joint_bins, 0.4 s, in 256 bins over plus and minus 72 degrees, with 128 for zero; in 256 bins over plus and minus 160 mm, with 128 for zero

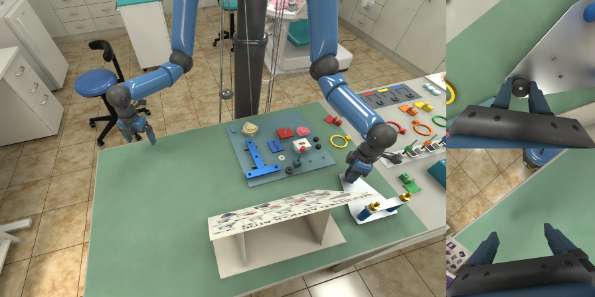R joints 24 15 88 0 -103 -24, 491 -397 86, 0 0 -100, 0 100 0, 94. L joints 27 23 65 0 -89 -133, 521 437 28, 0 0 -100, 96 -28 0, 35. Torso joints 789. Base. Camera 1016 54 761, -61 -13 -79, -15 99 -4

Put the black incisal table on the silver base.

128 128 128 128 128 128 255 128 127 132 128 125 128 70 128 128 128 128
